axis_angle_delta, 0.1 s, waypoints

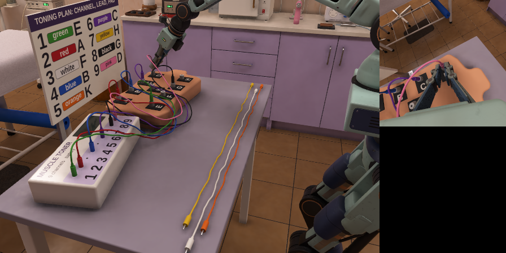R 836 -141 111, 58 -6 -81, -12 -99 -1, 11. Base. Camera 133 965 549, 38 -78 -49, -90 -44 -1

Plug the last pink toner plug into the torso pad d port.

position: 0.0 0.0 -0.3; rotation: 0.34 0.94 -0.01 0.5; gripper: 0.0
base: 0.0 0.0 0.0
